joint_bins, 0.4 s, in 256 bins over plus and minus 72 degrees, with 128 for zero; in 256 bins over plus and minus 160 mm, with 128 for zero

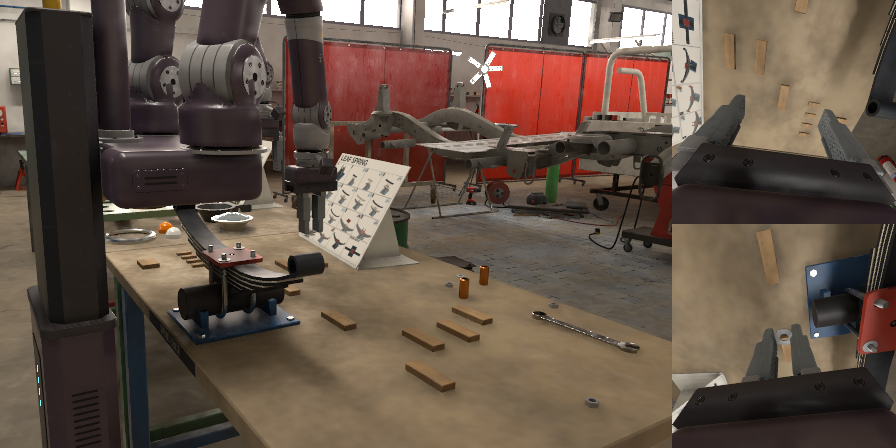R joints -34 16 45 107 0 12 -56, 305 -25 178, 1 0 -100, -100 -1 -1, 21. L joints 22 1 41 109 0 28 67, 335 302 266, 0 0 -100, -100 1 0, 94. Torso joints 856. Base. Camera -263 -1039 425, 52 83 -20, 85 -52 2

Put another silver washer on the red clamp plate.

129 129 128 127 129 129 126 49 127 129 128 127 128 129 129 255 128 48 128 128
